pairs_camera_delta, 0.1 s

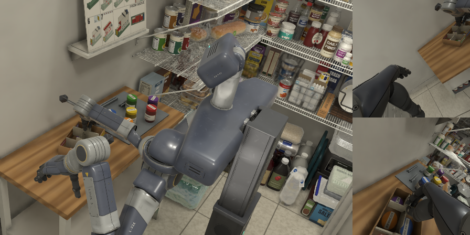R -385 41 1586, -33 72 61, 30 -54 79, 0, tips 14 38 124, 23 51 125, 6 53 124, -10 43 56, -22 42 51. L -336 198 1091, -18 81 56, 85 41 -32, 96, tips 15 12 123, 21 -106 124, 4 -106 125, -13 -107 122, -28 -104 102. Base. Camera 1070, 18 -81 -56

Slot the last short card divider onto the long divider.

R: position x=-1 y=+5 z=+3 rotation rx=-2.4 ry=-0.7 rz=+0.0 thumb thumb_x=+2 thumb_y=+13 thumb_z=-5 index index_x=-2 index_y=-7 index_z=-4 middle middle_x=+0 middle_y=-6 middle_z=-3 ring ring_x=+0 ring_y=+0 ring_z=+0 little little_x=+0 little_y=+0 little_z=+0 | L: position x=+0 y=+0 z=+0 rotation rx=+0.0 ry=+0.0 rz=+0.1 | base forward=+0 left=+0 turn_left=+0.0
